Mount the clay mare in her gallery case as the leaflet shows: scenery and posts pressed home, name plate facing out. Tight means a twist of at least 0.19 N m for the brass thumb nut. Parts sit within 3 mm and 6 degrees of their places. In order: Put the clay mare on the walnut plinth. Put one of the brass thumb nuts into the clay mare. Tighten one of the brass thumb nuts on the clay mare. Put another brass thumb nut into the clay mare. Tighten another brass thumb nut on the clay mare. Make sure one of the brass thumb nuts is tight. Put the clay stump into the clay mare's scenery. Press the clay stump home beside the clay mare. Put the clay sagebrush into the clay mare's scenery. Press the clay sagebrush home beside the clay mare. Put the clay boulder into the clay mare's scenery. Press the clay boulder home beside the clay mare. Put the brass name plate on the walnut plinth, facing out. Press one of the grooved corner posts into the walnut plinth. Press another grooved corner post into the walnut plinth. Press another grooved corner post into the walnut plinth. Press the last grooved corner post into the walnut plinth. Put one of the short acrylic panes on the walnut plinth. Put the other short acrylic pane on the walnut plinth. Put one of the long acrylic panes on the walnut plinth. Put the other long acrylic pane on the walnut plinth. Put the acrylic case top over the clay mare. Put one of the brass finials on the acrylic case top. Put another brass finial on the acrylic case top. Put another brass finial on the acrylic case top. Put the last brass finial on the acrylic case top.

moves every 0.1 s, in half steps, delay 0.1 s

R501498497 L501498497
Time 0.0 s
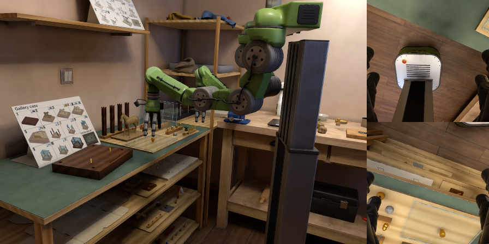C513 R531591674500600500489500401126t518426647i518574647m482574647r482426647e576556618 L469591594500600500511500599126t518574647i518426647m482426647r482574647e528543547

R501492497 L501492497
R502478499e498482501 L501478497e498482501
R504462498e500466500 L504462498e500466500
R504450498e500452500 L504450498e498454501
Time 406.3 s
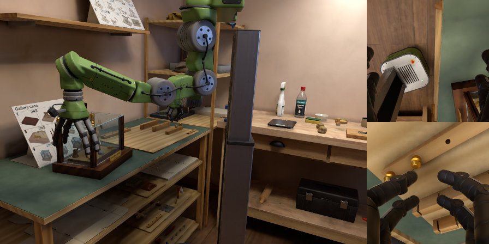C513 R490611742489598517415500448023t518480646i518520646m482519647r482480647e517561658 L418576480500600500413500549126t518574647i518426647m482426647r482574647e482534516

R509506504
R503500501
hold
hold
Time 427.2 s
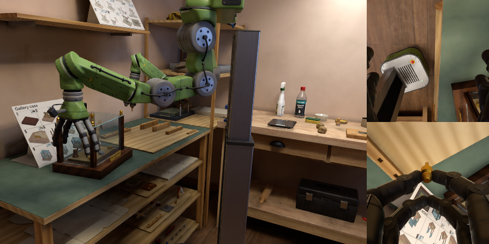C513 R425574669483598488555499417008t518487646i518511646m482504646r482494646e500545644 L417576480501600500413500549126t518574647i518426647m482426647r482574647e482535516

R433468415499448503500
R433470415499452503500
R434472412499454503500
R434474412499456503500
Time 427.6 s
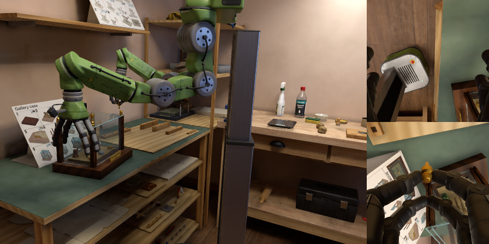C513 R411568651489598482582499442008t518487646i518511646m482504646r482494646e489537642 L417576480501600500413500549126t518574647i518426647m482426647r482574647e482535516

R435478410501460502500
R437482409501464502500
R439488410499472503500e445462470 Le497502499
R444492414499482503500
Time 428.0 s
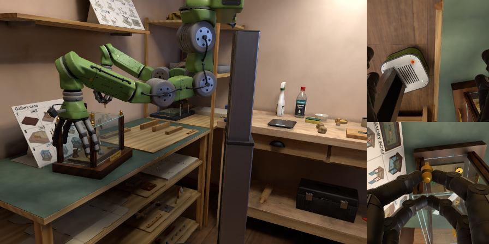C513 R396564629495598480595499470008t518487646i518511646m482504646r482494646e473528635 L417576480500600500413500549126t518574647i518426647m482426647r482574647e482535516

R454496427499492503500
R465500444
R477500462
R487500478
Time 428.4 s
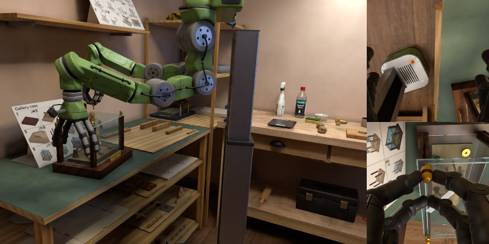C513 R389564616495598480596499474008t518487646i518511646m482504646r482494646e467525631 L417576480501600500413500549126t518574647i518426647m482426647r482574647e482535516

R496500491
hold
hold
hold
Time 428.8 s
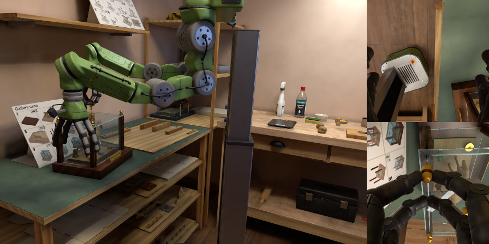C513 R388564614495598480596500473008t518487646i518511646m482504646r482494646e465525629 L417576480501600500413500549126t518574647i518426647m482426647r482574647e482535516

hold
R502498504
R504498504
R504498504
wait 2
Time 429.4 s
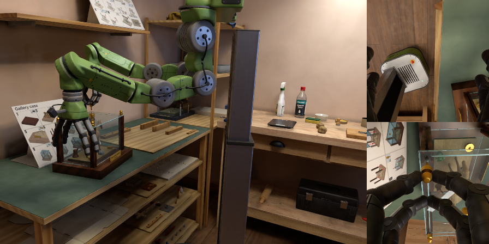C513 R388564615494598480596500473008t518487646i518511646m482504646r482494646e466525629 L417576480501600500413500549126t518574647i518426647m482426647r482574647e482535516

hold
R504502504
R505506506
R505508506
R504510504
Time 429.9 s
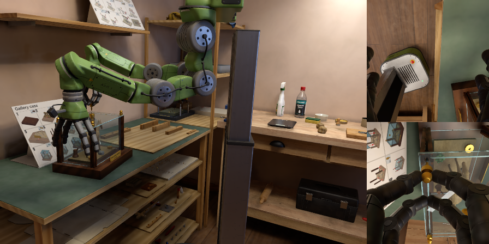C513 R388565615494598480596500473008t518487646i518511646m482504646r482494646e466526630 L417576480501600500413500549126t518574647i518426647m482426647r482574647e482535516

R504510503
R503510501
R503508501
R503508501
